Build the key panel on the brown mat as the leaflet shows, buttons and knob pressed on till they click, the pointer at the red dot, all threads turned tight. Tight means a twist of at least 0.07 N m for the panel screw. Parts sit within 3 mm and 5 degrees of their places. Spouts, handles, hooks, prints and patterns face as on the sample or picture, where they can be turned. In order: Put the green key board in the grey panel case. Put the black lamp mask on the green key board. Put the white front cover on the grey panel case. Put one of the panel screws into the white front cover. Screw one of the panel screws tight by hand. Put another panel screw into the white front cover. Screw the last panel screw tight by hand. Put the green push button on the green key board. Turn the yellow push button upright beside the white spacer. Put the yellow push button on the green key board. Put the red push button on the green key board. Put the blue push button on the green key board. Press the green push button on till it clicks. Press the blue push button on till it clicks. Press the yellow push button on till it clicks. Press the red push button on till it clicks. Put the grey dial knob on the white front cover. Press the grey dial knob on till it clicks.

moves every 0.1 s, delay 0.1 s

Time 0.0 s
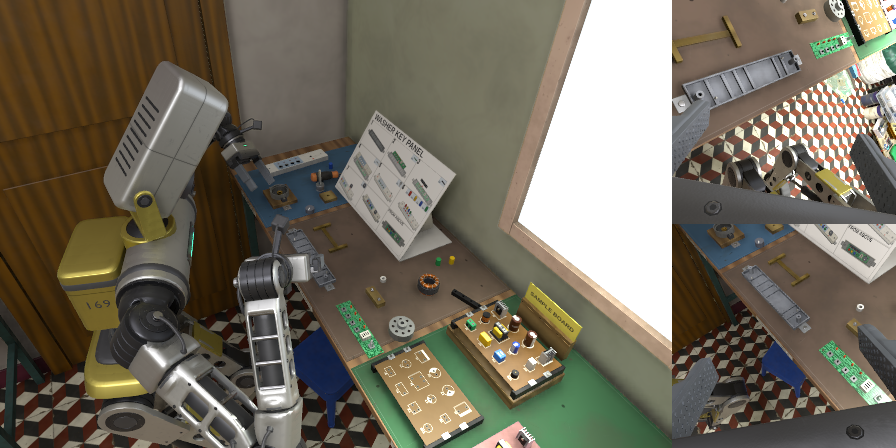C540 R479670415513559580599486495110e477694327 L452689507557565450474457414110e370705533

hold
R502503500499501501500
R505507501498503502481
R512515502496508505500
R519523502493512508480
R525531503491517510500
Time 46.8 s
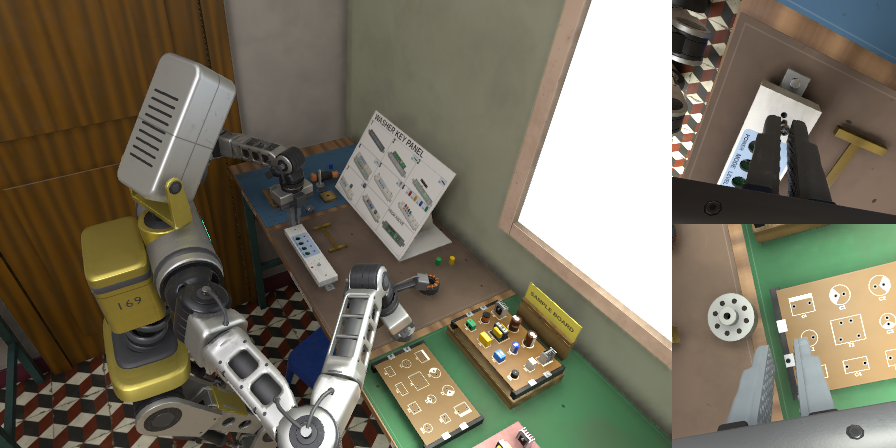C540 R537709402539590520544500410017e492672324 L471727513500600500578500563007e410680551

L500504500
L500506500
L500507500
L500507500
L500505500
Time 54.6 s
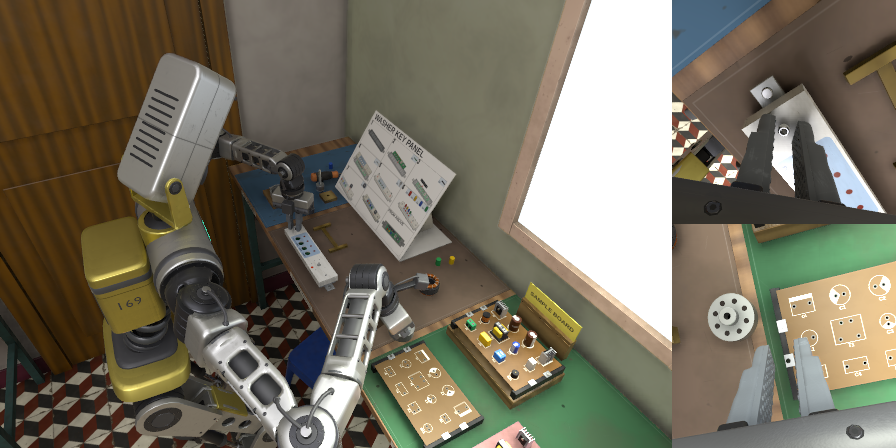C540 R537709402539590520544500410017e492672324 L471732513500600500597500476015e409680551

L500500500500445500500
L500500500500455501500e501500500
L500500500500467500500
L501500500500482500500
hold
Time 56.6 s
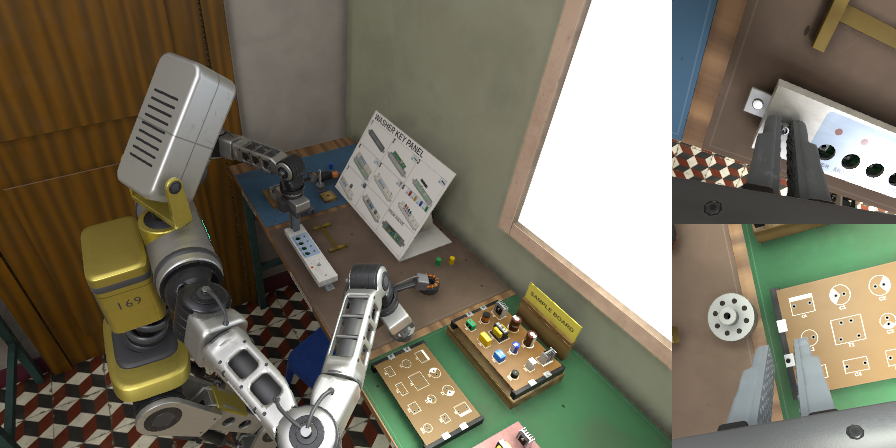C540 R537709402539590520544500410017e492672324 L470732513500600500551500414007e409679551

L501501500500557500500
L501501500500557500500
L501500500500557500500
L501500500499557500500
L501500500499557500500
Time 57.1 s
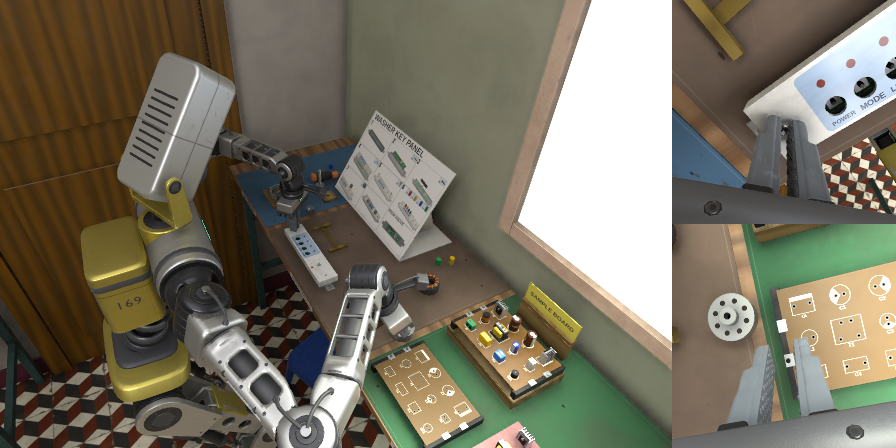C540 R537709402539590520544500410017e492672324 L470732513500600501452500412007e410678551

L501500500500557499500
L501500499500557499500e499496501
L501500499500557500500
L501500499500557500500
L500500499499557500500
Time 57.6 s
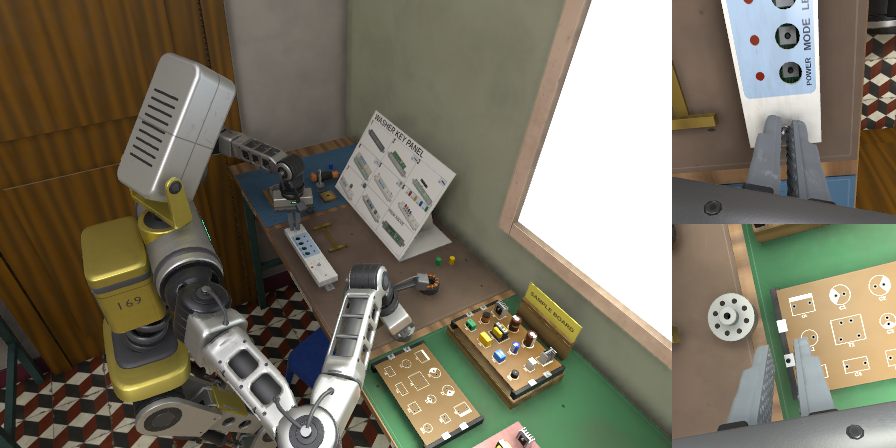C540 R537709402539590520544500410017e492672324 L471732513500600500400500497007e409677551

L500500499499557500500
L500500499500557500500
L500500499500557500500e502494500
L500500499500557500500
L500500500500557500500
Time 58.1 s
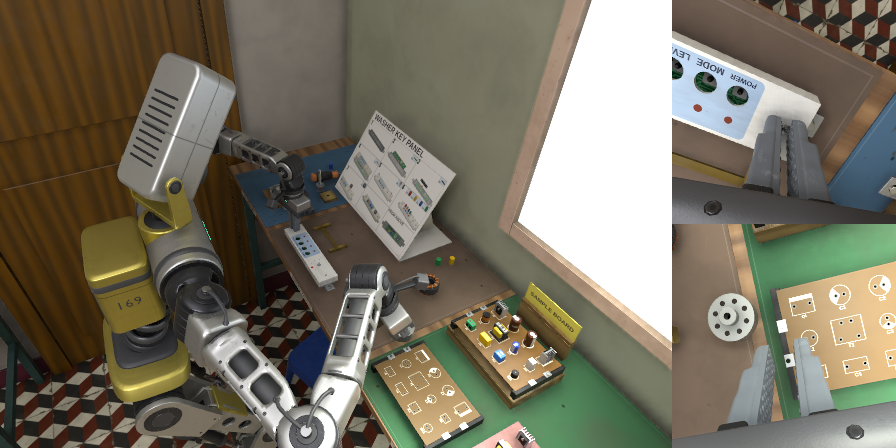C540 R537709402539590520544500410017e492672324 L471732513500600500446500584007e409675551

L500500500500555500500
L500500500500546500500
L500500500500533500500
L500500500500518500500
hold
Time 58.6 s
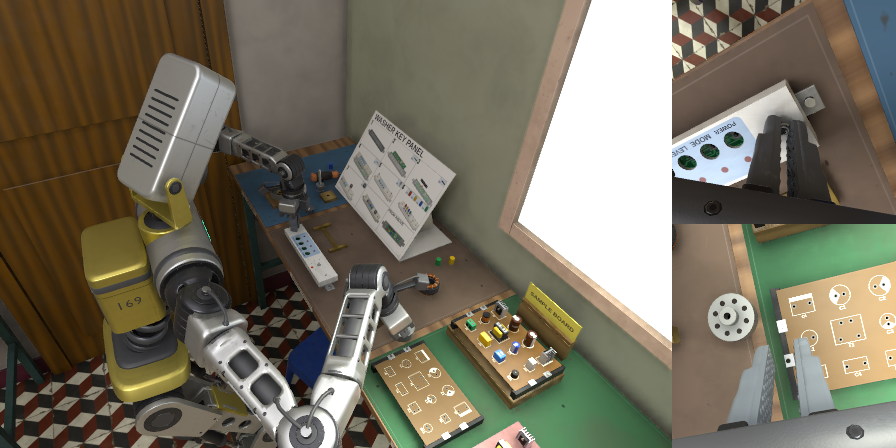C540 R537709402539590520544500410017e492672324 L471732513500600500530500595007e409675551

hold
hold
L500500500500492500510
L500500500500482500509
L500501500500465501500
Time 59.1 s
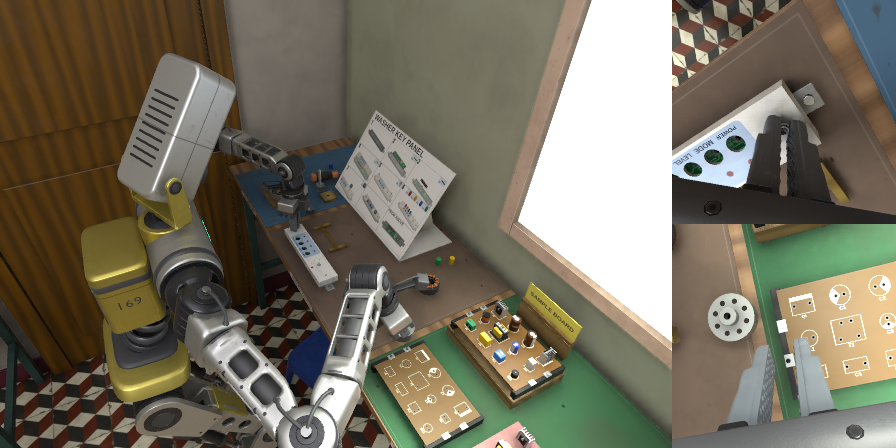C540 R537709402539590520544500410017e492672324 L471732513500600500531500595016e409675551

L500500500500451500500
L500500500500445500500
L500500500500443500500e500499500
L500500500500443500500
L500500500500443500500
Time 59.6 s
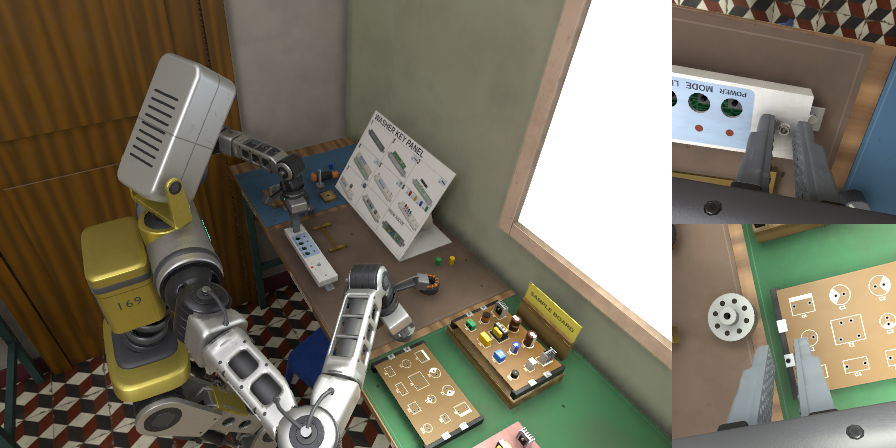C540 R537709402539590520544500410017e492672324 L471732513500600500450500587016e410676551

L500500500500443500500
L500500500500443500500
L500500500500443500500
L500500500500443500500e500501500
L500500500500443500500
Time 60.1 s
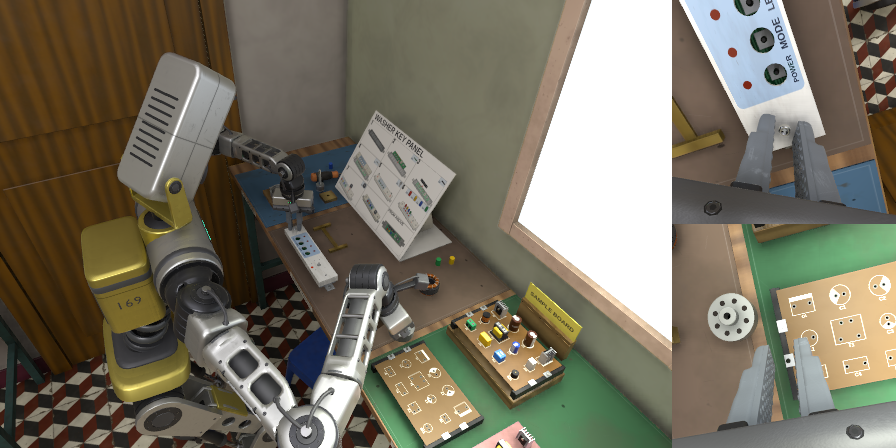C540 R537709402539590520544500410017e492672324 L471732513500600500400500501016e409677551

L500500500500443500500
L500500500500443500500
L500500500500443500500
L500500500500443500500e500500500
L500500500500443500500
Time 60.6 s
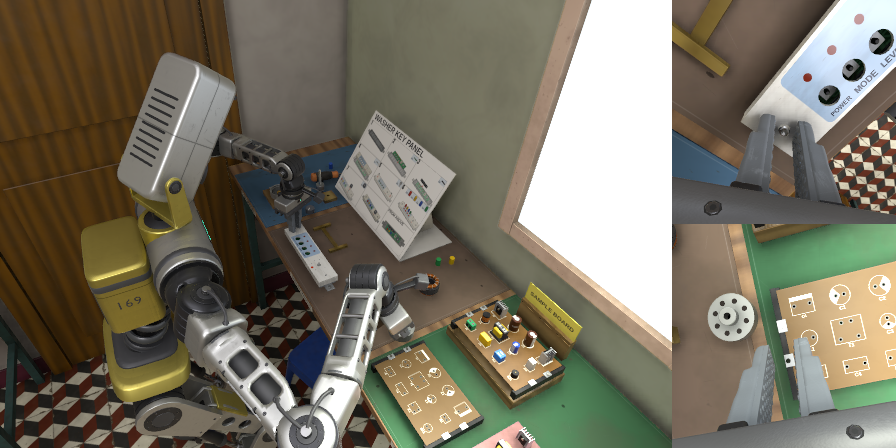C540 R537709402539590520544500410017e492672324 L471732513500600500448500414016e409678551

L500500500500443500500
L500500500500443500500
L499501500500443500500
L500500500500443500500
L500500500500443500500e500501500
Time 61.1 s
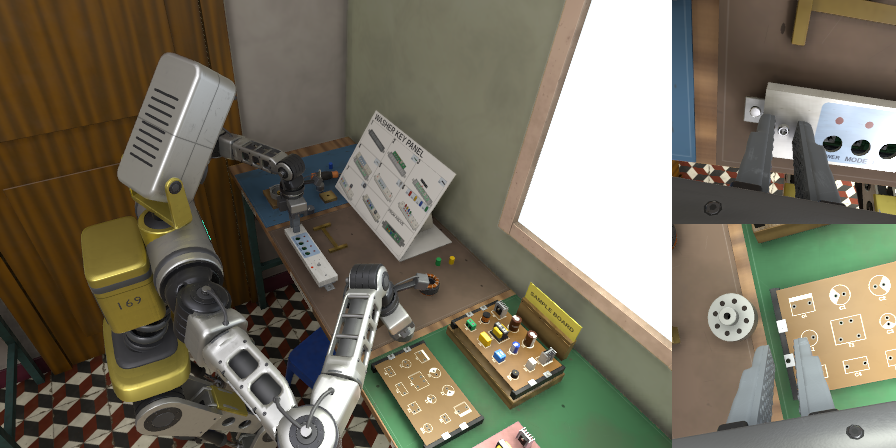C540 R537709402539590520544500410017e492672324 L471732513500600500548500412016e409680551

L500500500500443500500
L500500500500443500500
L500500500500443501500
L500500500500443501500e501500500
L500500500500445500500
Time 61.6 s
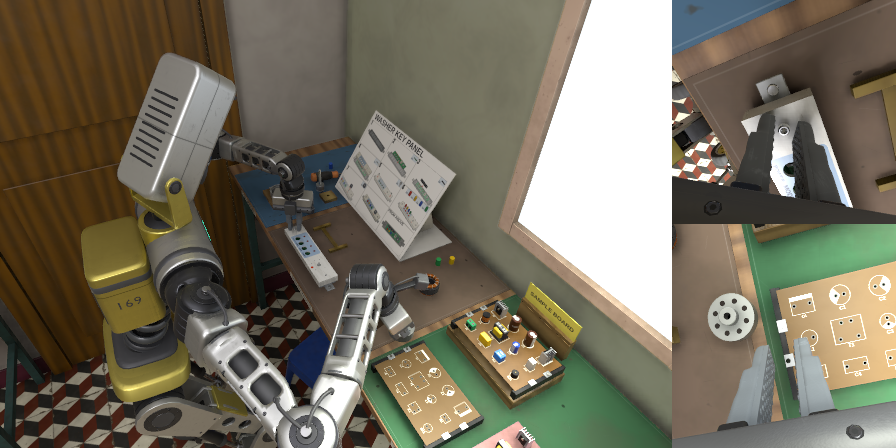C540 R537709402539590520544500410017e492672324 L471732513500600500600500496016e409681550

L500500500500455500500
L500500500500467500500
L500500500500482500500
hold
hold
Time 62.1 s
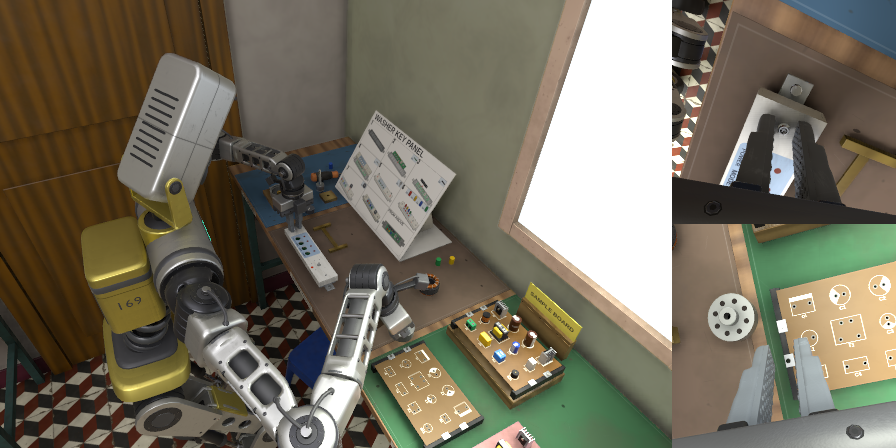C540 R537709402539590520544500410017e492672324 L471732513500600500578500562016e409681550

L500500500500508500484
L500500500500519500500
L500500500500535500500
L500500500500548500500
L500500500500555500500
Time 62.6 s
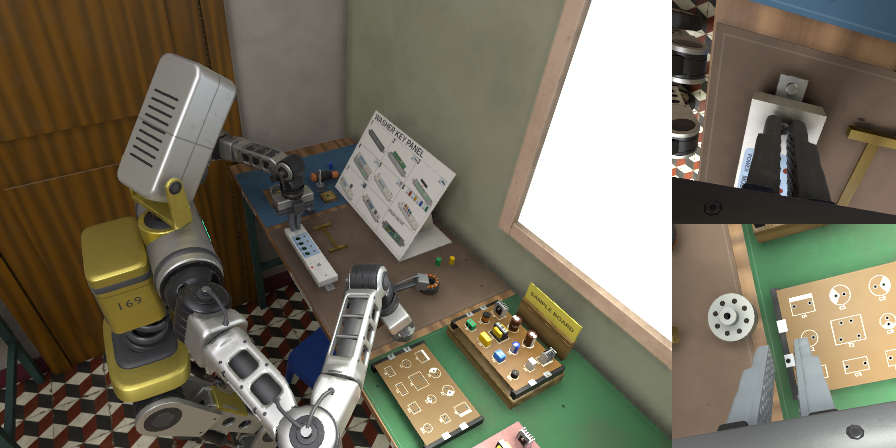C540 R537709402539590520544500410017e492672324 L471732513500600500592500540007e409681550

L500500500500557500500
L500500500500557500500e500495501
L500500500500557500500
L500500500500557500500
L501500500500557500500
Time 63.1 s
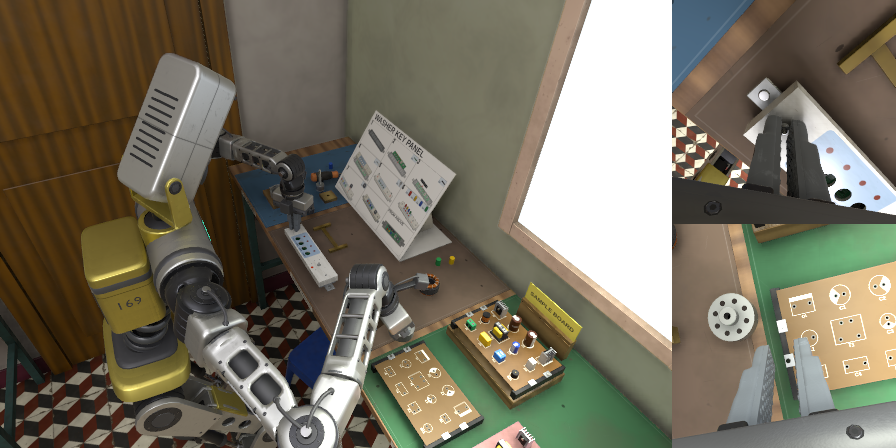C540 R537709402539590520544500410017e492672324 L470732513500600500582500442007e409680551

L501500500500557500500
L501500500500557500500
L501500500500557499500e499495501
L501500500500557499500
L501500500500557500500
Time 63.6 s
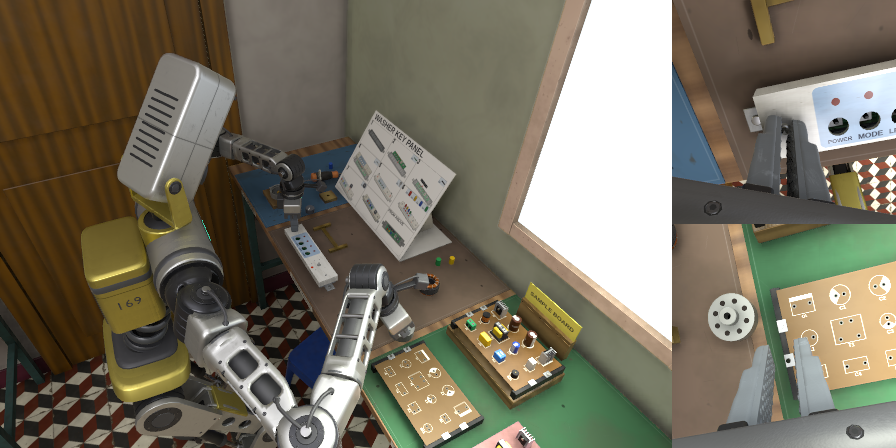C540 R537709402539590520544500410017e492672324 L470732513500600500492500400007e409678551

L501500500500557500500
L501500500500557500500
L501500500500557500500
L501500500500557500500
L501500499500557500500e500495501
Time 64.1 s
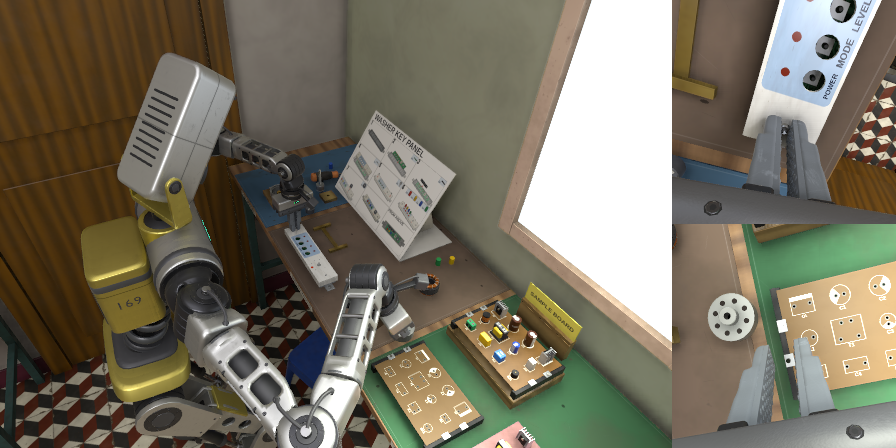C540 R537709402539590520544500410017e492672324 L470732513500600500410500457007e409678551

L501500499500557500500
L500500499500557500500
L500500499500557500500
L500500499500557500500
L500500499500557500500
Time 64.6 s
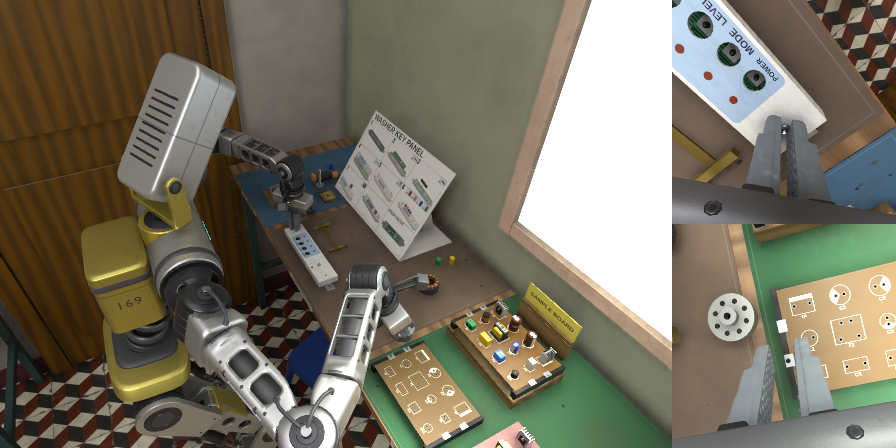C540 R537709402539590520544500410017e492672324 L471732513500600500417500555007e409676551

L500500499500557500500
L500500500500557500500e501495500
L500500500500555501500
L500500500500545501500
L500499500500533500500
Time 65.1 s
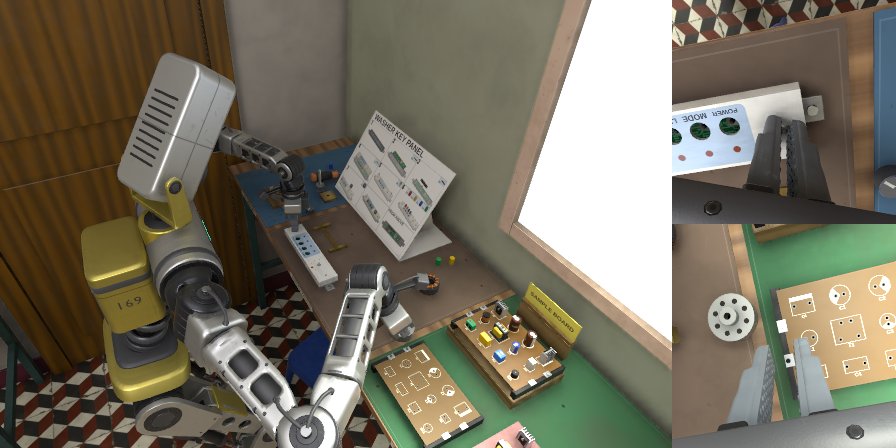C540 R537709402539590520544500410017e492672324 L471732513500600500504500600007e410675551

L500499500500518500500
L500499500500507500500
hold
hold
hold
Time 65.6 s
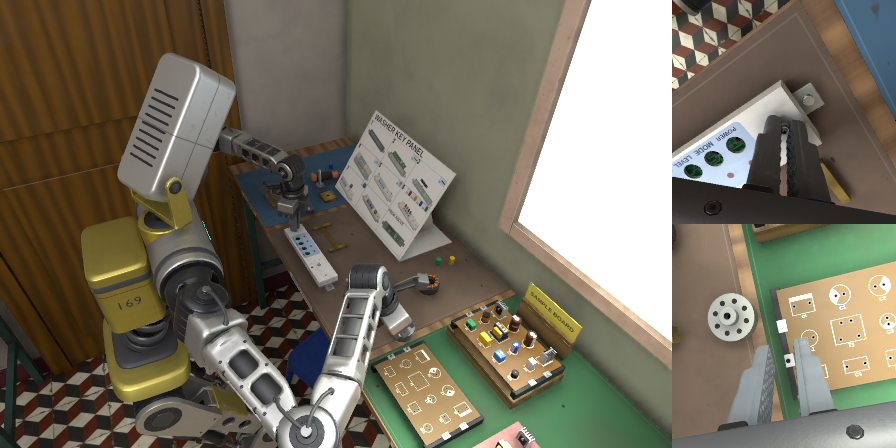C540 R537709402539590520544500410017e492672324 L471732513500600500535500593007e410675551

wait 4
L500498500500492500510
L500498500500481500509
L500498500500465500500
L499501500500452500500
L500501500500445500500
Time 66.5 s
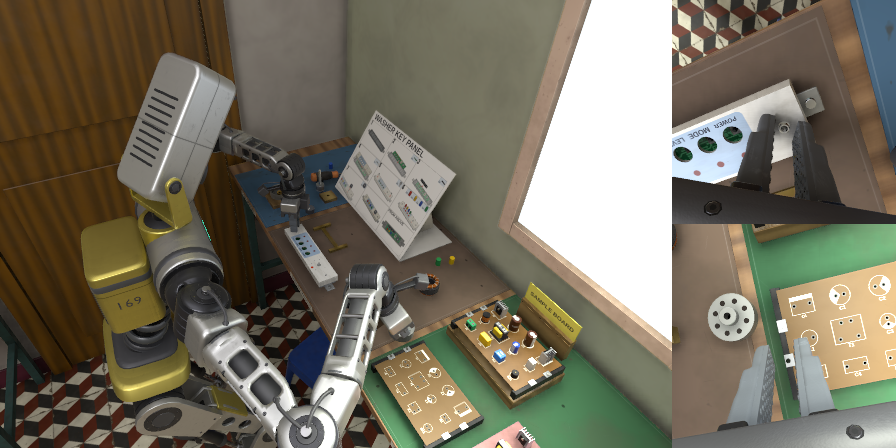C540 R537709402539590520544500410017e492672324 L471732513500600500509500600016e410675551

L500500500500443500500e500500500
L500500500500443500500
L500500500500443500500
L500500500500443500500
L500500500500443500500
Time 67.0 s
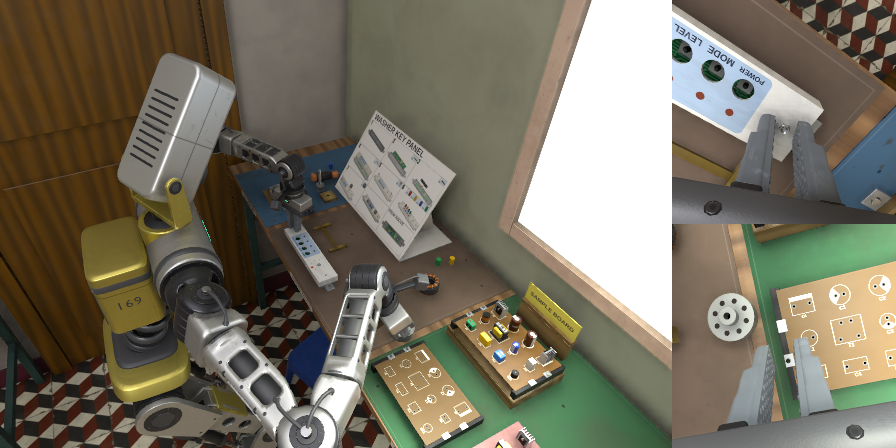C540 R537709402539590520544500410017e492672324 L471732513500600500419500559016e410676551

L500500500500443500500
L500500500500443500500e500499500
L500500500500443500500
L500500500500443500500
L500500500500443500500
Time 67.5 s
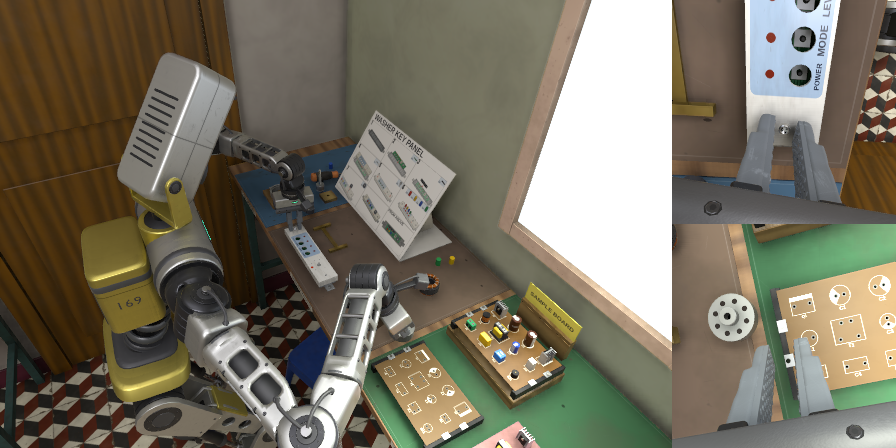C540 R537709402539590520544500410017e492672324 L471732513500600500408500461016e409677551

L500500500501443500500
L500500500501443500500
L500500500500443500500
L500500500500443500500e500501500
L500500500500443500500
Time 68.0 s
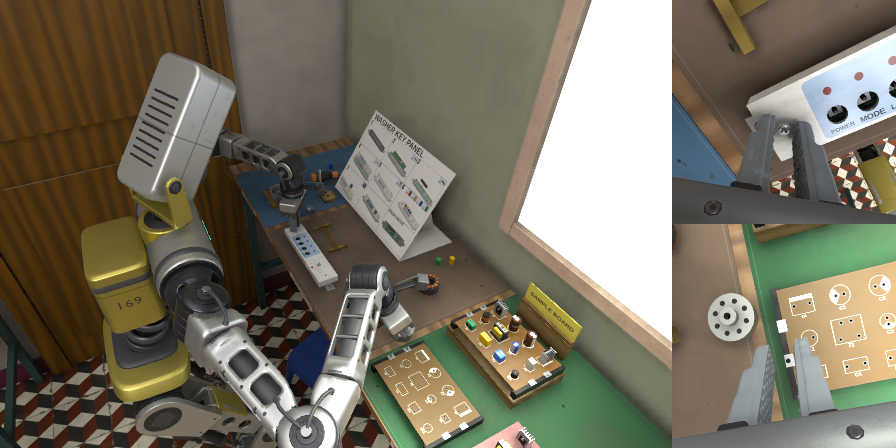C540 R537709402539590520544500410017e492672324 L471732513500600500487500401016e409679551

L500500500500443500500
L499500500500443500500
L500500500500443500500
L500500500500443500500e500500500
L500500500500443500500
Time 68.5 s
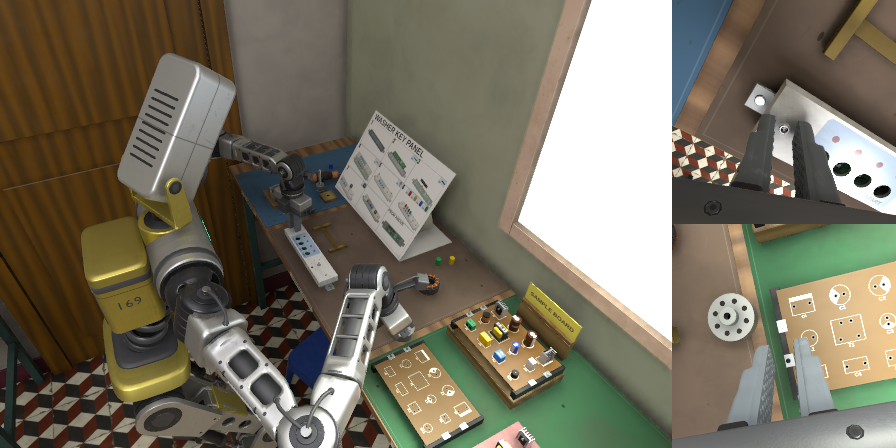C540 R537709402539590520544500410017e492672324 L470732513500600500579500439016e409680551

L500500500500443500500
L500500500500443500500
L500500500500445500500
L500500500500455500500
L500500500500467500500
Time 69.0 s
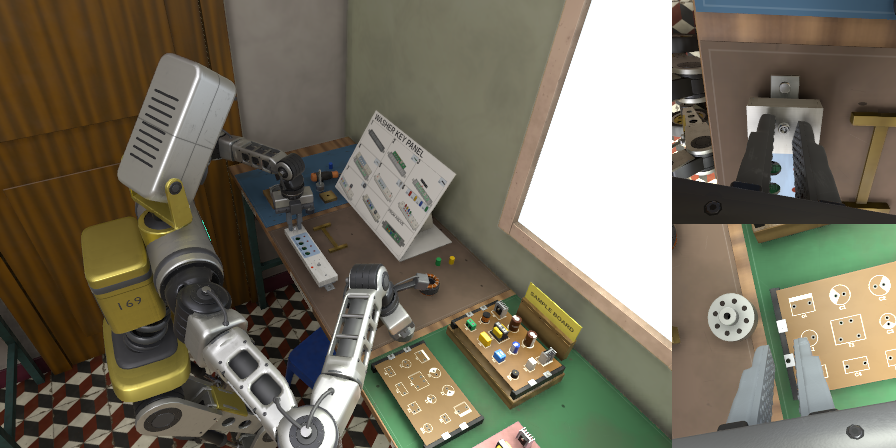C540 R537709402539590520544500410017e492672324 L470732513500600500593500536016e409681550

L500500500500482500500
hold
hold
hold
hold
L500501500
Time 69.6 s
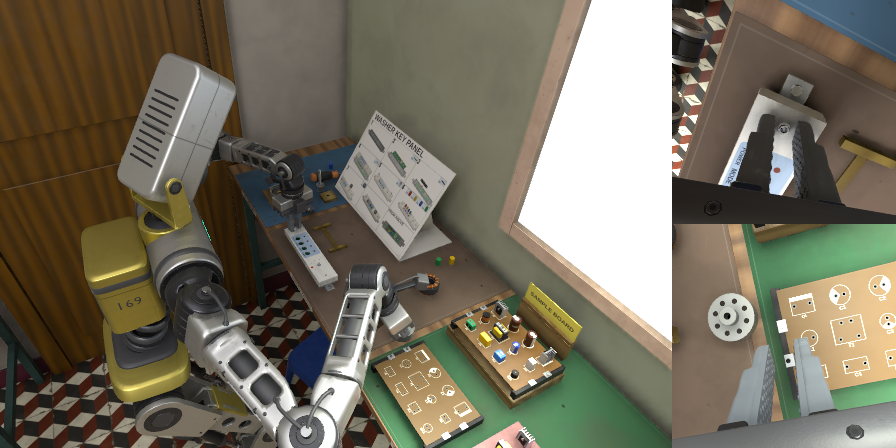C540 R537709402539590520544500410017e492672324 L470732513500600500578500563016e409682550

hold
L500501500
hold
hold
L500500500500508501484
L500500500500518501500e503494500
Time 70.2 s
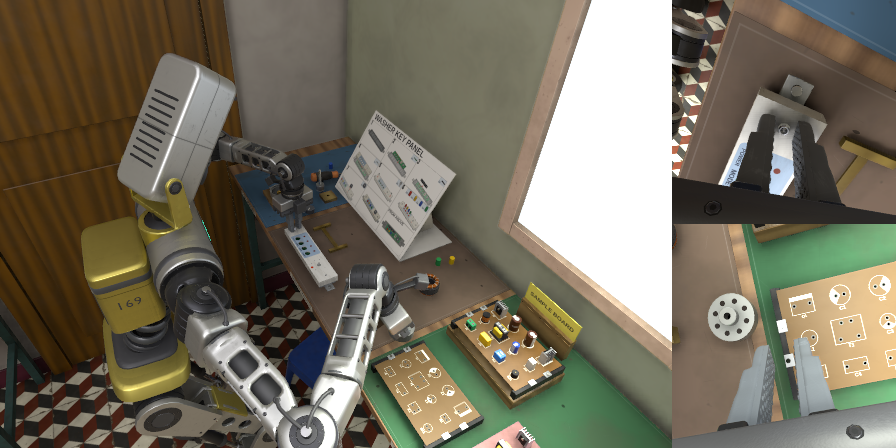C540 R537709402539590520544500410017e492672324 L470732513500600500579500562010e409682550

L500500500500533500500
L500500500500546500500
L500500500500553500500
L500500500500555500500
L500500500500555500500
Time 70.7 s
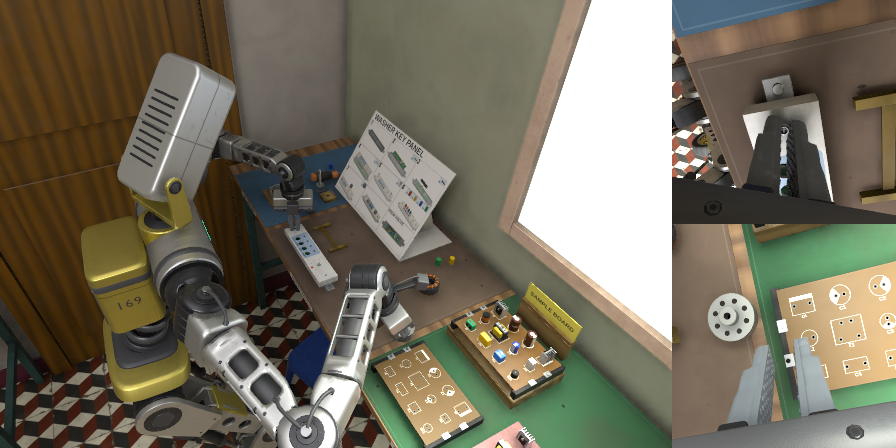C540 R537709402539590520544500410017e492672324 L471732513500600500600500493007e409680551

L500500500500555500500
L500500500500555500500
L500500500500555500500
L500500500500555500500
L500500500500554500500e500494501
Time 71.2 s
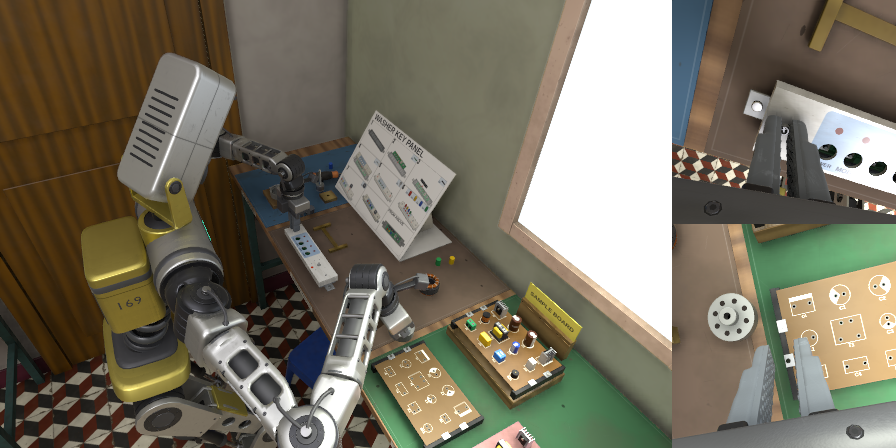C540 R537709402539590520544500410017e492672324 L471732513500600501548500412007e409680551

L500500500500554500500
L500500500500555500500
L500500500500555500500
L500500500500555500500
L500500500500555500500
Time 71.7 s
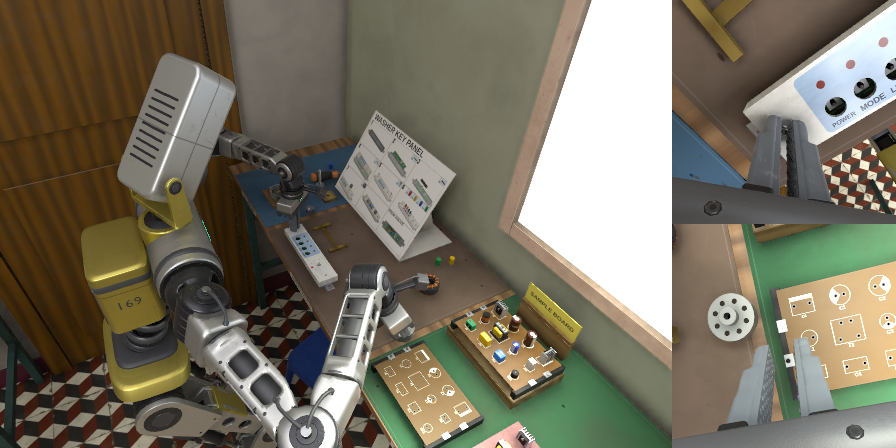C540 R537709402539590520544500410017e492672324 L471732513500600500452500412007e409678551

L500500500500555500500
L500500500500554500500
L500499500500554500500e501495500
L500499500500555500500
L500499500500555500500
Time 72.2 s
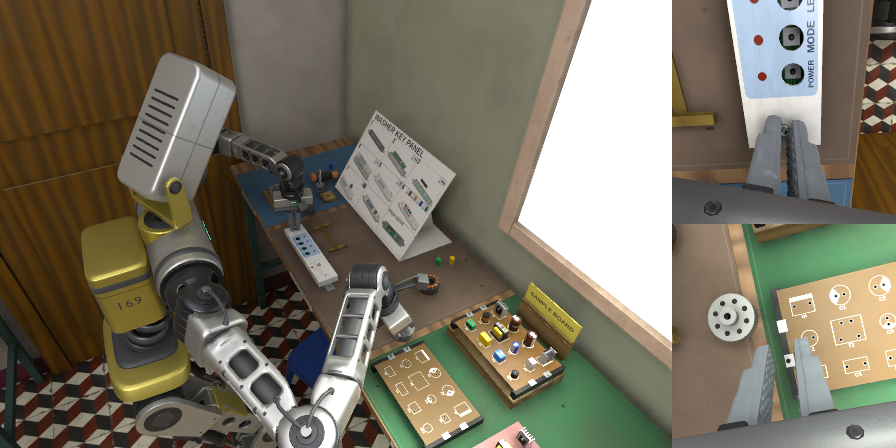C540 R537709402539590520544500410017e492672324 L471732513500600500400500492007e409677551

L500499500500555500500
L500499500500555500500
L501499500500555500500
L501499500500555500500
L500499500500554500500e502494500
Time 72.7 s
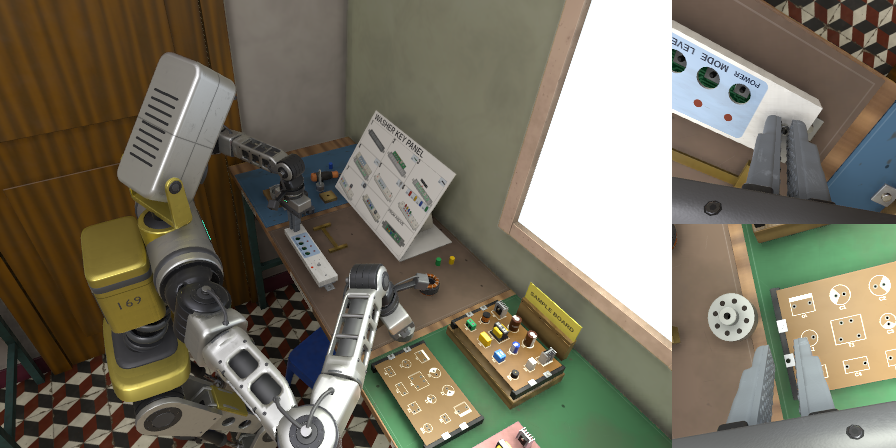C540 R537709402539590520544500410017e492672324 L470732513500600499440500580007e409676551

L500499500500553500500
L500499500500544500500
L501499500500532500500
L501499500500517500500
hold
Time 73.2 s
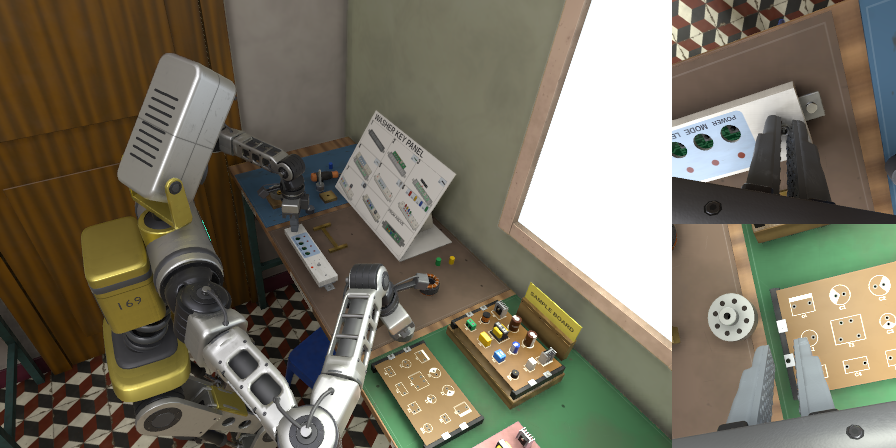C540 R537709402539590520544500410017e492672324 L470732513499600500512500599007e410675551

hold
L500499500500508499500
L500499500500514499500
L501499500500511500500
hold
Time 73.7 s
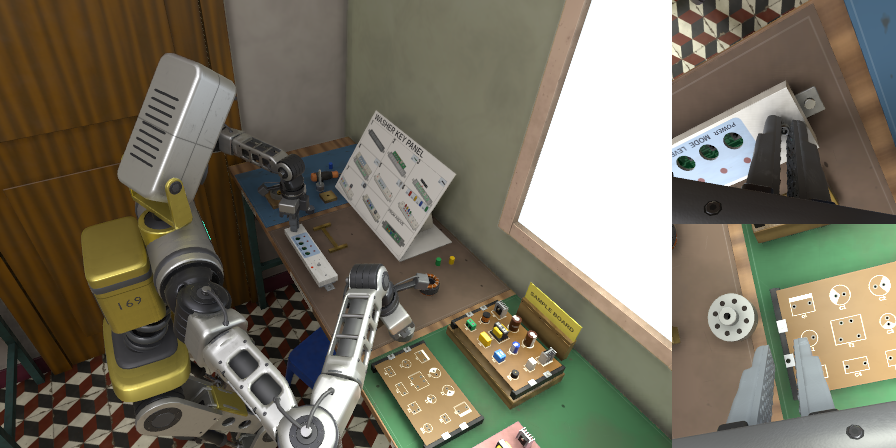C540 R537709402539590520544500410017e492672324 L470732513500600500527500596007e409675551

hold
L501499500500507499500
L500499500500513499500
L500499500500511500500
hold
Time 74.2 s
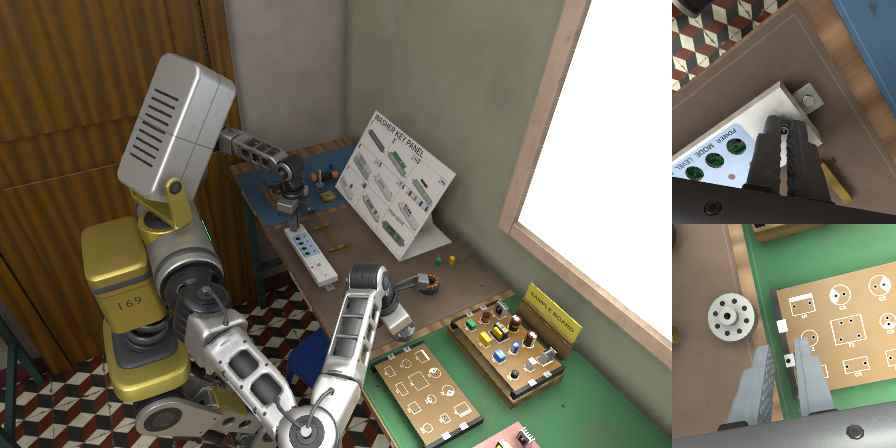C540 R537709402539590520544500410017e492672324 L470732513500600500539500592007e410675551

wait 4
L500498500
hold
hold
L500498500500500500510
L500498500500500500509
hold
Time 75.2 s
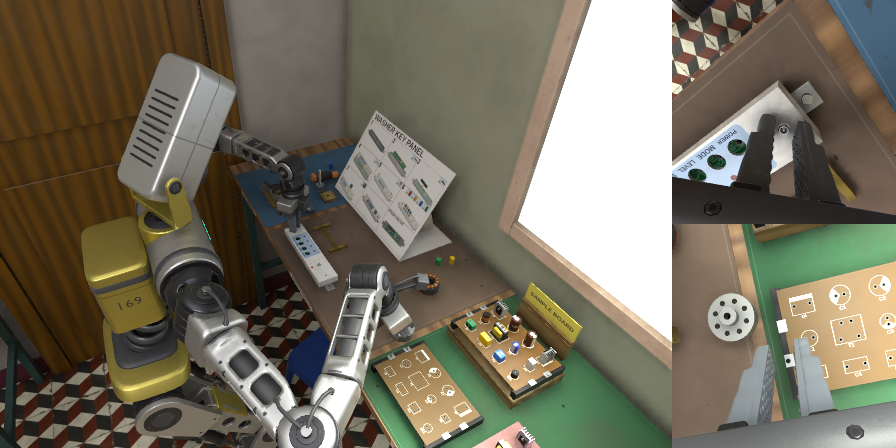C540 R537709402539590520544500410017e492672324 L471732513500600500541500591017e410674551

hold
L500501500500495500500
L500501500500488500500
L500501500500475500500
L500501500500460500500
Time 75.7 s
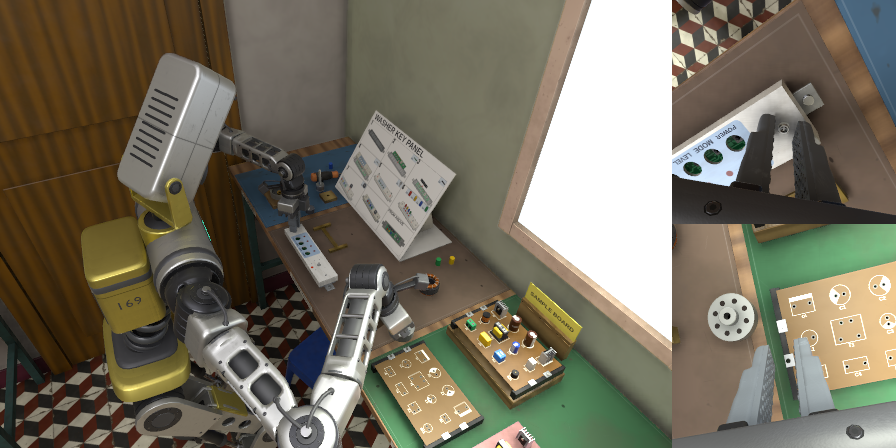C540 R537709402539590520544500410017e492672324 L471732513500600500529500596016e410674551

L500501500500450500500
L500500500500447500500e500499500
L500500500500446500500
L500500500500446500500
L500500500500446500500
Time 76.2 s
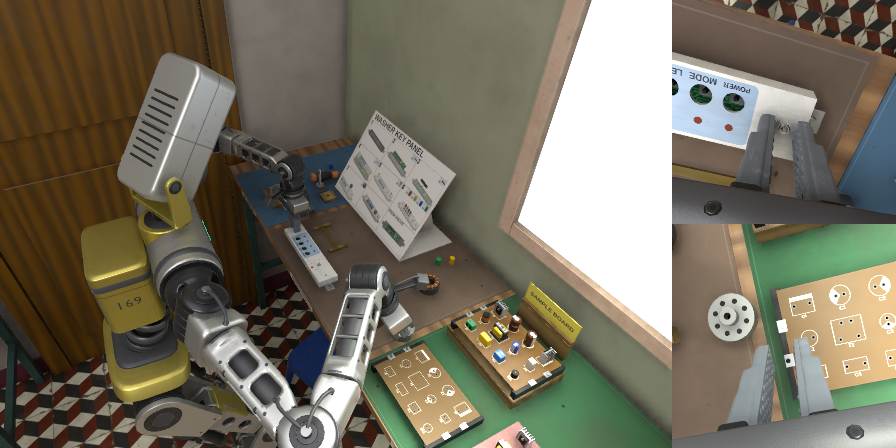C540 R537709402539590520544500410017e492672324 L471732513500600500442500582016e410675551

L500500500500446500500
L500500499500446500500
L500500499500446500500
L500500500500446500500e500500500
L500500500500446500500
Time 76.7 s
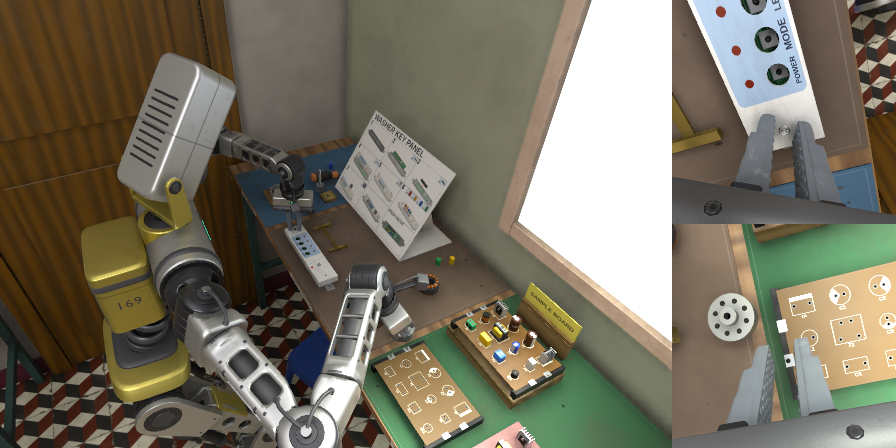C540 R537709402539590520544500410017e492672324 L471732513500600500400500497016e409677551

L500500501500446500500
L500500500500446500500
L500500500500446500500
L500500500500446500500
L500500500500452500500e500499500
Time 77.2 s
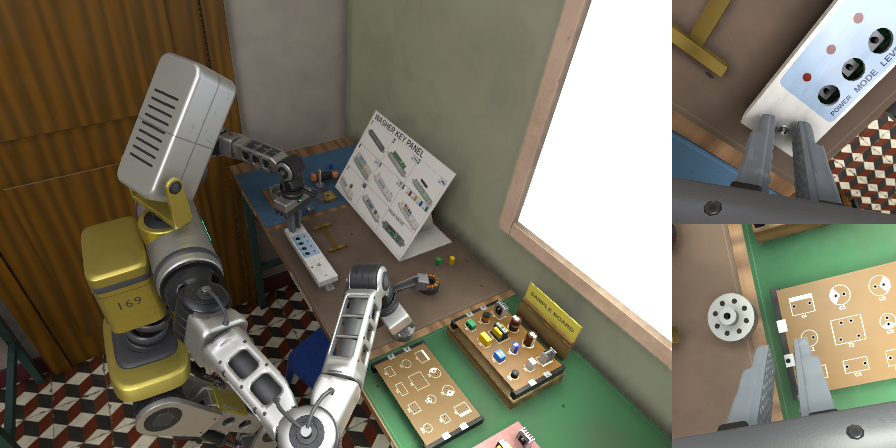C540 R537709402539590520544500410017e492672324 L471732513500600500447500415016e409678551

L500500500500462500500
L500500500501476500500
L500500500501489500500
hold
hold
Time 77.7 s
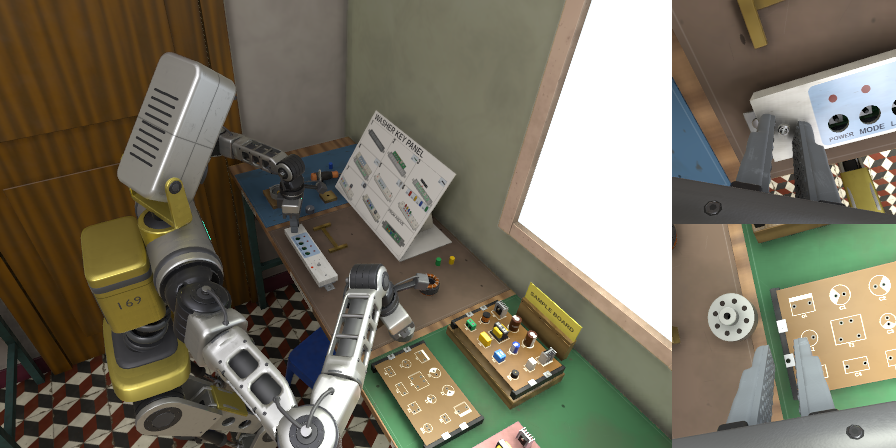C540 R537709402539590520544500410017e492672324 L471732513500600501493501400016e410678551

hold
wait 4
L500501500500508500484
L500501500500519500500
L500500500500534500500
L500500500499548500500
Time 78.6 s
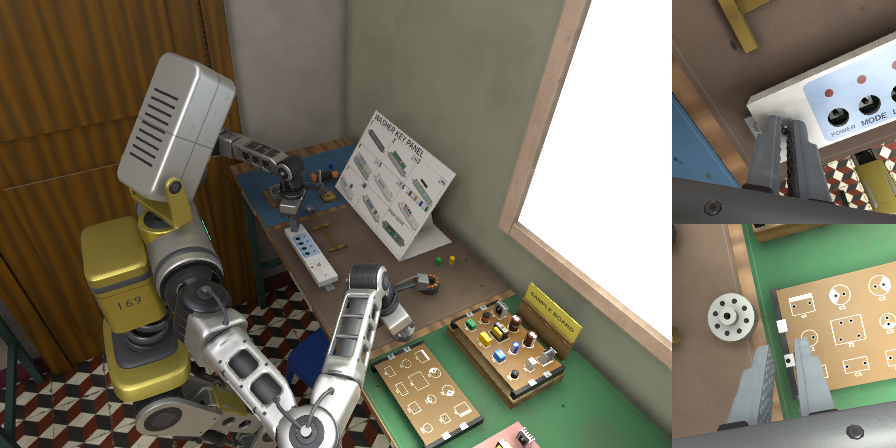C540 R537709402539590520544500410017e492672324 L471733513500600501475501403007e410678551

L500500500499555500500
L500500500500556500500
L500500500500556500500
L500500500500557500500e500495501
L500500500500557500500
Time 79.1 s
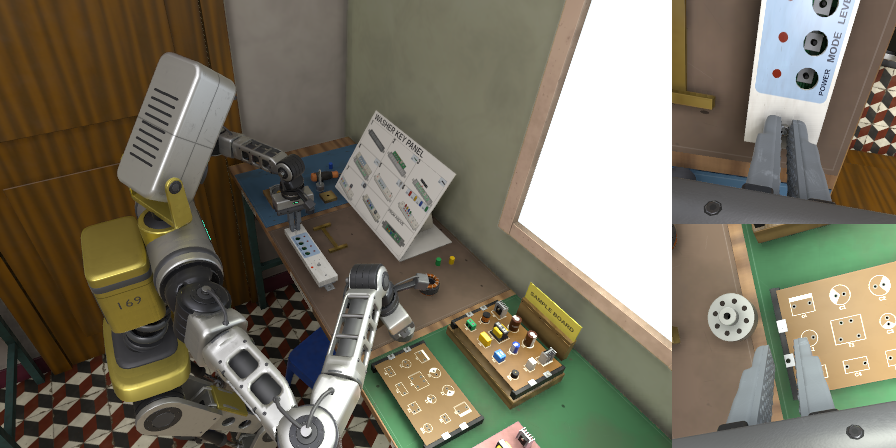C540 R537709402539590520544500410017e492672324 L471733513500600500405500468007e409677551

L500500500500556500500
L500500500500556500500
L500500500500557500500
L500500500500557500500
L500500500500556500500e501496500
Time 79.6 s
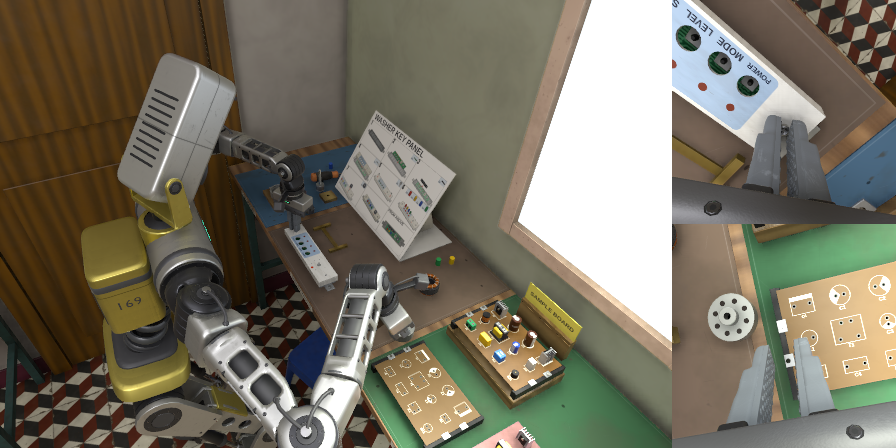C540 R537709402539590520544500410017e492672324 L470733513500600500424500565007e409676551

L500500500500556500500
L500500500500555500500
L500500500500545500500
L501500500500533500500
L501500500500518500500
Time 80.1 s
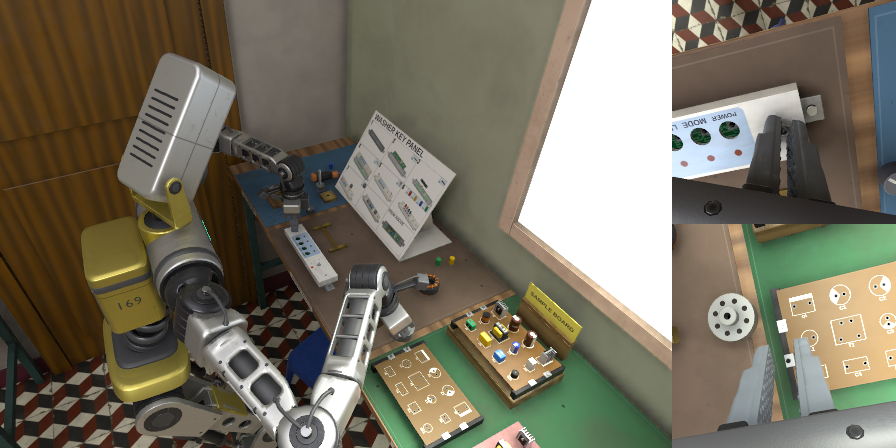C540 R537709402539590520544500410017e492672324 L470733513500600500505500600007e410675551

hold
hold
L500500500500508500500
L500500500500514500500
L500500500500511500500
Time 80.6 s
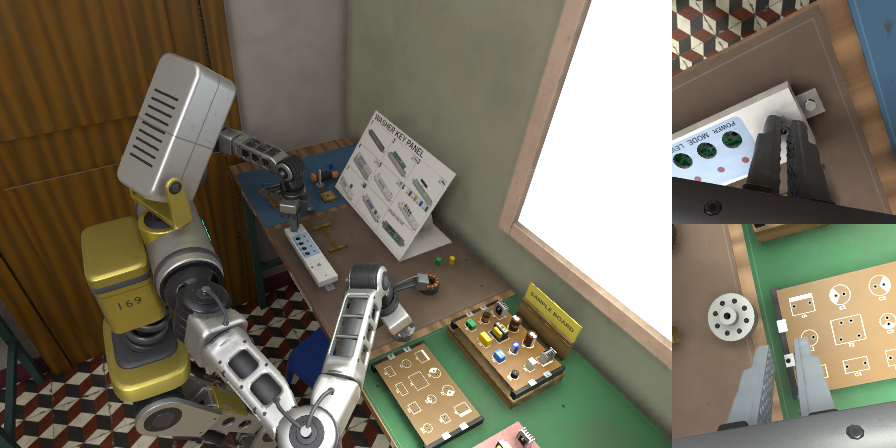C540 R537709402539590520544500410017e492672324 L470733513500600500524500597007e410675551

hold
hold
L501500500499507500500
L501500500499514500500
L501500500500511500500
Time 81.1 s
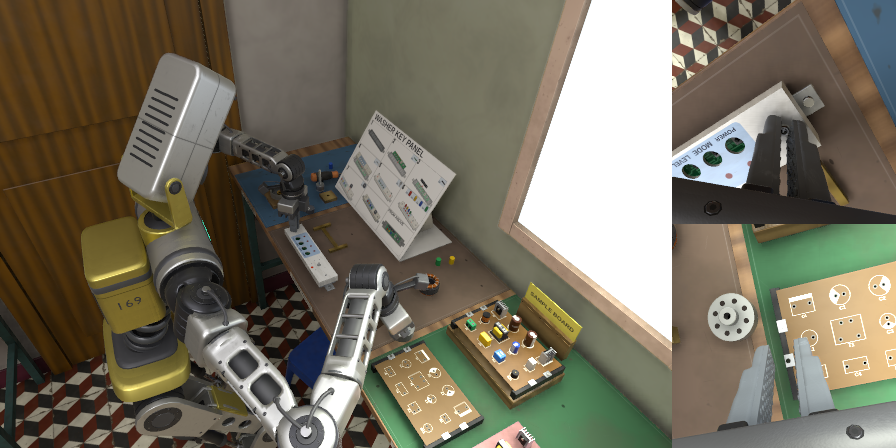C540 R537709402539590520544500410017e492672324 L470733513500600500536500593007e410675551

hold
hold
L500500500500500500510
L500500500500500500509
L500500500
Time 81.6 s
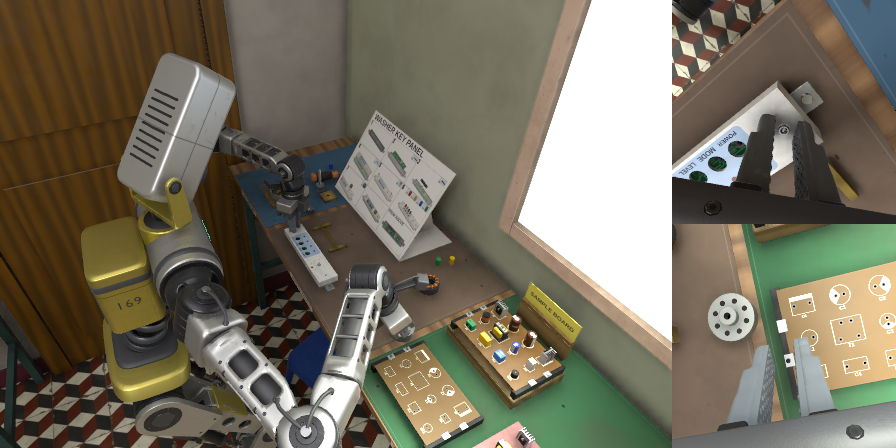C540 R537709402539590520544500410017e492672324 L471733513500600500543500590017e410675551

hold
L500500500500498500500
L500500500500492500500
L500500500500483500500
L500500500500469500500e500499500
L500500500500456500500
